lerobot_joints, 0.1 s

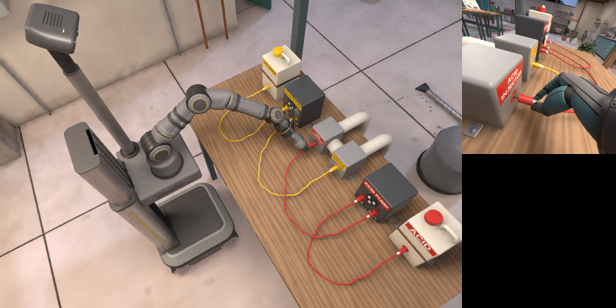R joints -3 49 -26 80 141 -28 -49, 621 -249 914, 54 -9 -84, -15 -99 1, 0, tips 10 33 104, 13 48 106, 6 38 53. Torso joints 537. Base. Camera 98 -773 2106, 16 48 -86, 88 -47 -10
{"j1.pos": -2.5, "j2.pos": 48.9, "j3.pos": -26.2, "j4.pos": 79.6, "j5.pos": 141.0, "j6.pos": -28.3, "j7.pos": -49.3, "grip.pos": 0, "thumb_x.pos": 9.6, "thumb_y.pos": 33.1, "thumb_z.pos": 103.9, "index_x.pos": 13.2, "index_y.pos": 48.1, "index_z.pos": 106.1, "middle_x.pos": 5.6, "middle_y.pos": 38.2, "middle_z.pos": 52.7, "t1.pos": 536.9, "forward.pos": 0.0, "left.pos": 0.0, "turn_left.pos": 0.0}

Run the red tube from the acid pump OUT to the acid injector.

{"j1.pos": -1.6, "j2.pos": 50.8, "j3.pos": -24.7, "j4.pos": 75.8, "j5.pos": 141.7, "j6.pos": -29.6, "j7.pos": -50.2, "grip.pos": 0, "thumb_x.pos": 15.3, "thumb_y.pos": 53.3, "thumb_z.pos": 95.1, "index_x.pos": 18.1, "index_y.pos": 24.3, "index_z.pos": 95.1, "middle_x.pos": 5.5, "middle_y.pos": 38.2, "middle_z.pos": 52.6, "t1.pos": 536.9, "forward.pos": 0.1, "left.pos": -0.1, "turn_left.pos": 0.0}
